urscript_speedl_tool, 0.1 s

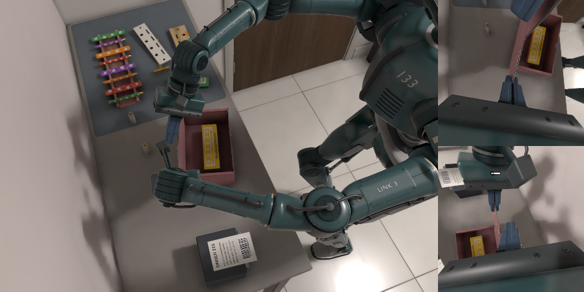R -141 760 461, -31 81 -49, -91 -40 -8, 0. L -123 849 389, -5 88 47, 100 1 9, 2. Base. Camera 1023, -2 87 50, 100 3 0

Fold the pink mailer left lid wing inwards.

speedl(in_tool([0.010, -0.105, -0.019, 0.00, 0.00, 0.00]), a=5) # right
rq_move(255) # right
speedl(in_tool([0.000, 0.000, 0.000, 0.00, -0.04, 0.00]), a=5) # left
rq_move(247) # left
set_base([0.000, 0.000, 0.00])
